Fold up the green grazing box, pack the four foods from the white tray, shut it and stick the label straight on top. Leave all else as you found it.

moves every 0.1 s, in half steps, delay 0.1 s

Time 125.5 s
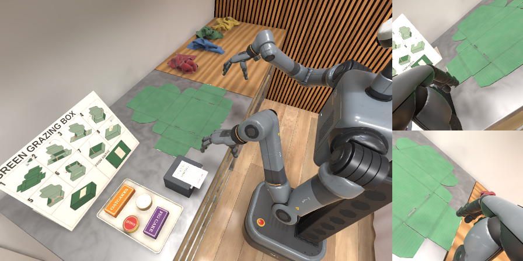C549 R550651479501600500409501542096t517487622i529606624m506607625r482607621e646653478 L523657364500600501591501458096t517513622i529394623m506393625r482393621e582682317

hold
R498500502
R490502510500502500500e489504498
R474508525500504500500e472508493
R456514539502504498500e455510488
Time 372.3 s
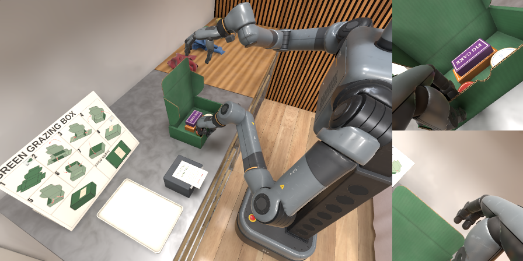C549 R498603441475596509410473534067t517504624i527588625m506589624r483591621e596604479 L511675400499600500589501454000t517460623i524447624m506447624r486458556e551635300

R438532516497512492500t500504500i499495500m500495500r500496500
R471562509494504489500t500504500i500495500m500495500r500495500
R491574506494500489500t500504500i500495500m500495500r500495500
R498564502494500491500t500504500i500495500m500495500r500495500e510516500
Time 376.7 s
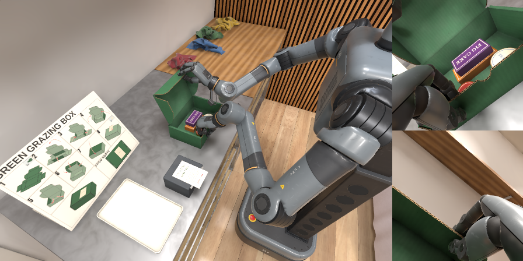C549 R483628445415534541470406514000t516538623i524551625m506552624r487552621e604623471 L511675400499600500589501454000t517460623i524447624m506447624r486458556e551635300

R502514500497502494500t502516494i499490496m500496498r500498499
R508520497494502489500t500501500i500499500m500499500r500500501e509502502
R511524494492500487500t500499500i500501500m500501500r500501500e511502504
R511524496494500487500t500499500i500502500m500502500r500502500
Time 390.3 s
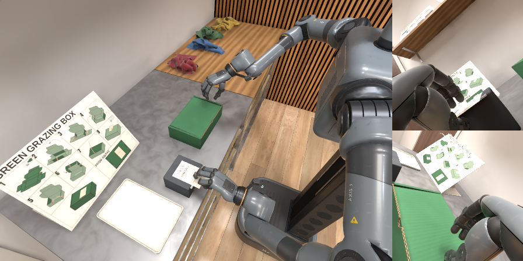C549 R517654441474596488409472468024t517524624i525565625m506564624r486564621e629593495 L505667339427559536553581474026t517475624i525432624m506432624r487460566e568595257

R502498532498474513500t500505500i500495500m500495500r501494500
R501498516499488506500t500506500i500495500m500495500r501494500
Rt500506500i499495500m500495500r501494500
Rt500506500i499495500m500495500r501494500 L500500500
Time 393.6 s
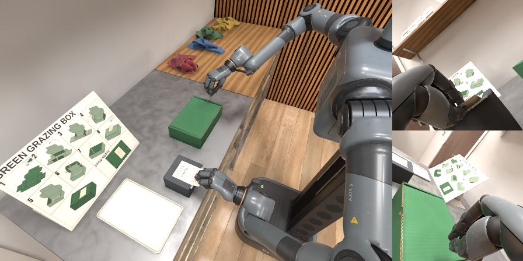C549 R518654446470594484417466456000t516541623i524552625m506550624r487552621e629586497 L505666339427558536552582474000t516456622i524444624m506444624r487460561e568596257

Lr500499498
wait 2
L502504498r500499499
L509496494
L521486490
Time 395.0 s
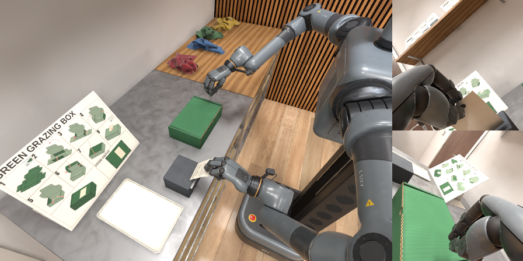C549 R518654446470594484417466456000t516541623i524552625m506550624r487552621e629586497 L512647340427558536552581474000t517456622i524444624m506446624r487458557e565575256

L432480582503500504500
L430482582503500504500
L432480582
L432480584501502504500
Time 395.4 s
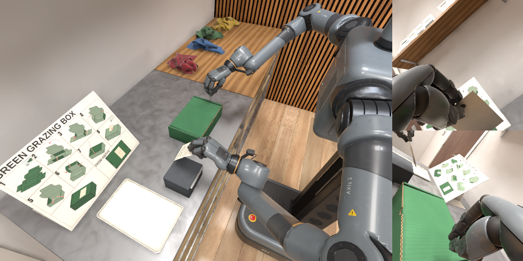C549 R518654446470594484417466456000t516541623i524552625m506550624r487552621e629586497 L497643357425556537550583476000t517456622i524444624m506446624r487458557e563590258

L432480584501502504500e466580545
R500502500500496500500 L436482585503500504500e459574554
R498504509498486502500 L464490592
R495504519495476505500 L495498596503502504500t504476488i499517492r500499499
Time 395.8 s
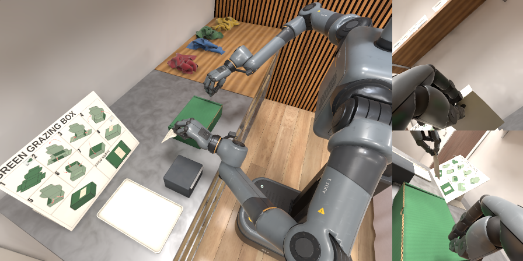C549 R518654445470594483418465454000t516541623i524552625m506550624r487552621e628585497 L483638375424553537548585476000t517456622i524444624m506446624r487458557e556608267

R495502529495472505500e439410491 L524506599
R496502533495470505500 L545512598501500504500
R500506531494468503500 L554512596501500504500e496568576
R498504531495468505500 L559512597503502504500e497560580
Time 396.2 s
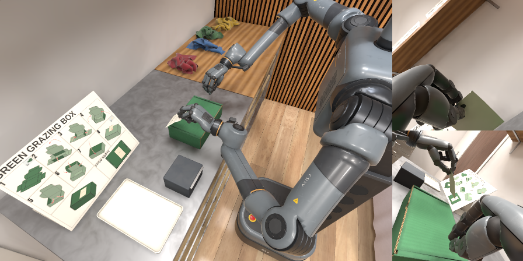C549 R517655451470592473431460440000t516541623i524552625m506550624r487552621e617570495 L489640396423551538545586477000t517456622i524444624m506446624r486457556e552624282

R497506529495470505500 L556512595503502504500e501554583
R497506527494470503500 L554514594e506548586
R495506527494468503500 L554514594501500504500e509542590
R495504527495470505500e465534486 L554512592e510534590
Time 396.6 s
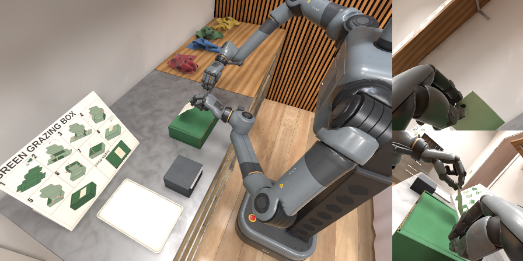C549 R516656458475589463448455427000t516541623i524552625m506550624r487552621e608569492 L500642416422548539543588478000t517456622i524444624m506446624r486457556e552636300

R499504516496480503500e485530495 L536506561
R501502506e493512497 L514502522502502500500
hold
hold
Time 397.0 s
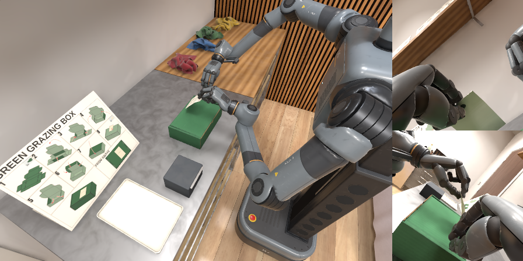C549 R516656461478588458458453423000t516541623i524552625m506550624r487552621e603574490 L507644427421547539542588479000t517456622i524444624m506446624r486457556e554641313

hold
hold
hold
R500500502
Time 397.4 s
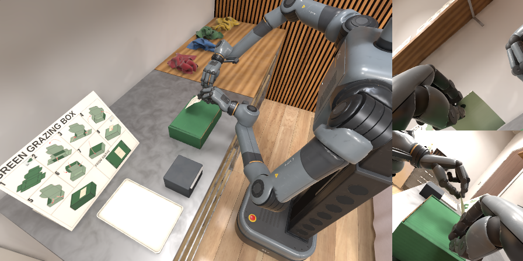C549 R516656460478588459458453423000t516541623i524552625m506550624r487552621e603574490 L506644426421547540542588479000t517456622i524444624m506446624r486457556e554641312

L500498498
hold
hold
hold
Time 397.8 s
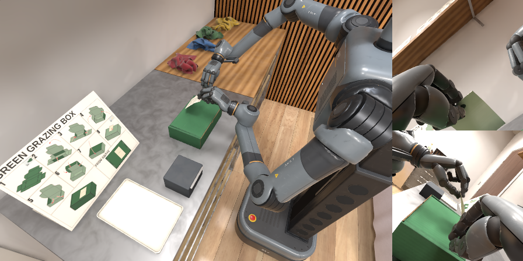C549 R516656461478588459458453423000t516541623i524552625m506550624r487552621e603574490 L506643426421547540542588479000t517456622i524444624m506446624r486457556e554641312

L502520500
R497500494 L504538497
R481504465 L509544494
R465506431 L515542491
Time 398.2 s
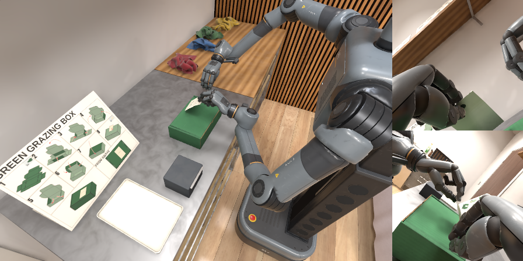C549 R514656458477588459458453423000t516541623i524552625m506550624r487552621e602574489 L507650426421547540542588479000t517456622i524444624m506446624r486457556e555642312

R456508415500502500500 L516542489498500500500
R454508417 L516540489
R457510421 L519540490
R460512426e462512472 L519538492
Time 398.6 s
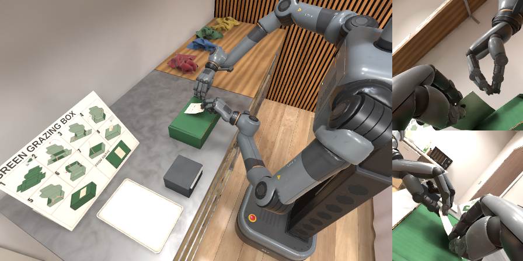C549 R506658442478588459457453423000t516541623i524552625m506550624r487552621e596577486 L510657424421547539542588478000t517456622i524444624m506446624r486457556e557643311

R472524448 L511524494
R482534469
R492538487
R499536496
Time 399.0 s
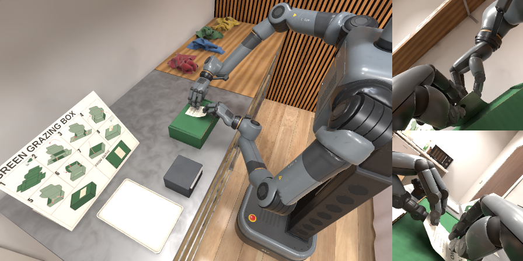C549 R500664432478588459457453423000t516541623i524552625m506550624r487552621e589581481 L512662423421547539542588478000t517456622i524444624m506446624r486457556e558643311

R502538500t501507497i500495498m500498499
R504546499t502516493i499488495m500494497
R504542497t504523488i498480491m500490495
R503540495t504522489i498479490 L498498502502502500500
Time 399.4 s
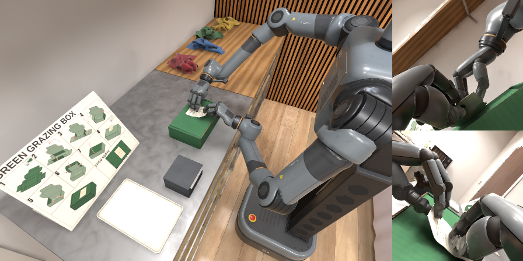C549 R500667433476587458458451424000t516548620i524555625m506552624r487552621e588585479 L513662423421547539542588478000t516456622i524445624m506446624r486457556e558643311

R503538495 L498498500
R503538495i498479491
Lt503482492i499513494m500511493
L498494502t501494498i500504498m500504498
